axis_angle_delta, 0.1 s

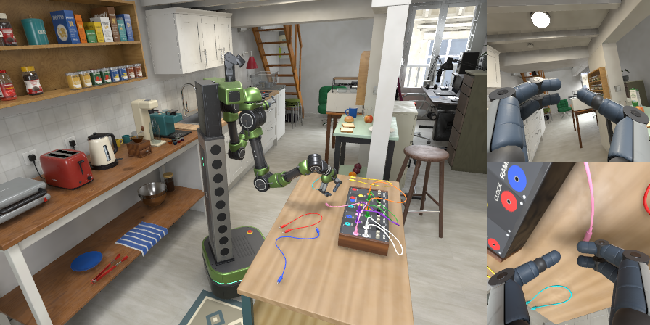R 426 -505 72, 21 -2 -98, -98 -6 -21, 21, tips 0 -20 130, 12 19 131, -12 18 131. L 497 474 450, 69 52 51, 69 -69 -22, 21, tips 0 20 130, 12 -18 131, -12 -18 131. Base. Camera -446 -1693 877, 28 88 -39, 95 -32 -5

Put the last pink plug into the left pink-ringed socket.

right position: -1.7 -0.4 -1.6; rotation: 0.58 0.54 -0.61 12.4; gripper: 2.1; thumb: 0.0 0.0 0.0; index: 0.0 0.0 0.0; middle: 0.0 0.1 0.0
left position: 0.0 0.0 0.0; rotation: 0.65 -0.75 0.09 0.1; gripper: 2.1; thumb: 0.0 0.0 0.0; index: 0.0 0.0 0.0; middle: 0.0 -0.1 0.0
base: 0.0 0.0 0.0
